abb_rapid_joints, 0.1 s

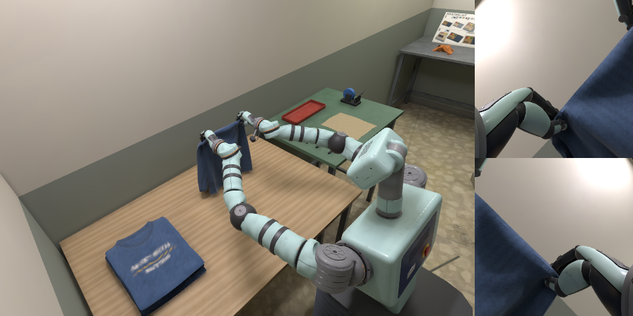R joints 98 33 -63 52 17 -46 89, 834 -102 332, 80 0 -60, 60 0 80, 0, tips 13 34 102, 19 47 105, 4 48 106. L joints 94 32 -55 53 14 -46 83, 833 109 332, 80 0 -60, -60 1 -80, 1, tips 17 -28 105, 18 -43 106, 3 -40 105. Torso joints 188. Base. Camera -87 671 1027, 62 -50 -61, -67 -74 -7
T_ROB_R: MoveAbsJ [98.1,33.0,-63.0,52.2,17.0,-46.3,89.1], vmax, fine, tool0;
T_ROB_R: g_MoveTo 0.3;
T_ROB_R: Set_thumb [13.0,34.2,102.5];
T_ROB_R: Set_index [18.6,46.6,105.2];
T_ROB_R: Set_middle [4.1,47.6,106.0];
T_ROB_L: MoveAbsJ [94.5,32.3,-54.6,53.4,14.2,-46.3,82.5], vmax, fine, tool0;
T_ROB_L: g_MoveTo 1.1;
T_ROB_L: Set_thumb [17.4,-27.8,104.7];
T_ROB_L: Set_index [17.8,-43.1,105.8];
T_ROB_L: Set_middle [3.3,-39.8,105.2];
Set_torso [188.0];
Set_base [0.0,0.0,0.0];

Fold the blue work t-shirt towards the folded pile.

T_ROB_R: MoveAbsJ [94.4,37.6,-62.7,64.9,18.7,-54.6,92.9], vmax, fine, tool0;
T_ROB_R: g_MoveTo 0.0;
T_ROB_R: Set_thumb [16.5,60.2,88.2];
T_ROB_R: Set_index [15.8,25.9,94.1];
T_ROB_R: Set_middle [4.2,34.7,99.0];
T_ROB_L: MoveAbsJ [89.3,35.9,-52.6,65.9,15.4,-54.5,84.9], vmax, fine, tool0;
T_ROB_L: g_MoveTo 0.0;
T_ROB_L: Set_thumb [17.1,-62.4,86.8];
T_ROB_L: Set_index [14.7,-17.6,92.0];
T_ROB_L: Set_middle [4.6,-28.6,98.1];
